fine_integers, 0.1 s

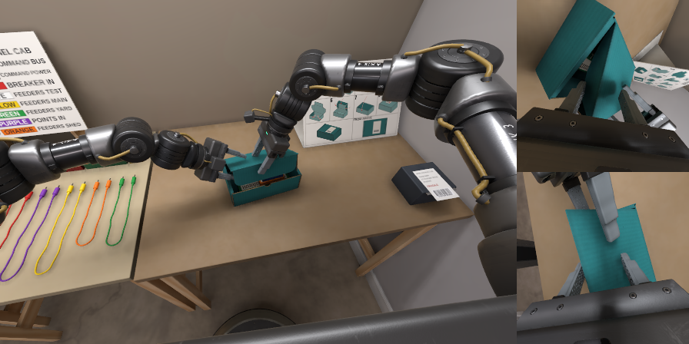R 561 -59 132, -6 40 -91, 99 15 0, 64. L 558 7 120, 23 -73 -64, 58 -42 69, 60. Base. Camera 126 -8 611, 63 -7 -77, -11 -99 0
56130,-5893,13154,-18252,-21213,-3898,6378,55781,698,12011,21089,8296,-776,6048,0,0,0

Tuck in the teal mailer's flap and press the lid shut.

56192,-5919,12970,-18275,-21206,-3865,6241,55786,1221,12021,22929,7658,-1154,6848,3,0,3
